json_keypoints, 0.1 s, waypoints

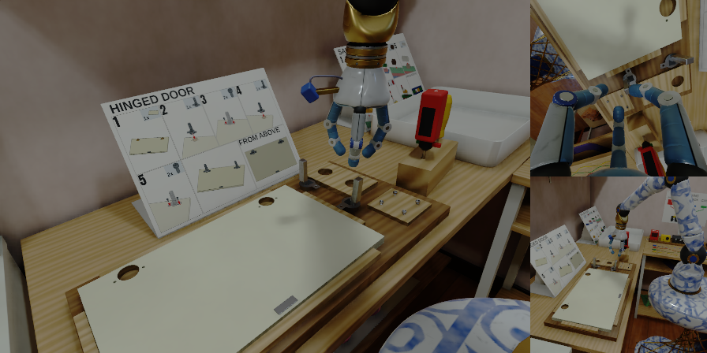R 436 -180 173, 6 2 -100, 57 -82 1, 35, tips 0 -26 147, 22 13 146, -22 13 146. Base. Camera 136 256 416, 69 -54 -48, -65 -76 -9
{"arm": {"points": [429.7, -182.6, 292.8, 420.7, -157.1, 172.7, 452.1, -202.3, 173.4], "thumb": [0.0, -25.8, 146.5], "index": [21.9, 12.9, 146.3], "middle": [-21.9, 12.9, 146.3]}, "base": [0.0, 0.0, 0.000]}

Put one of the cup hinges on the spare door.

{"arm": {"points": [429.6, -195.8, 279.6, 428.0, -169.3, 159.4, 447.8, -220.4, 160.4], "thumb": [0.0, -25.4, 146.6], "index": [22.1, 13.2, 146.4], "middle": [-22.1, 13.2, 146.4]}, "base": [0.1, -0.3, 0.000]}
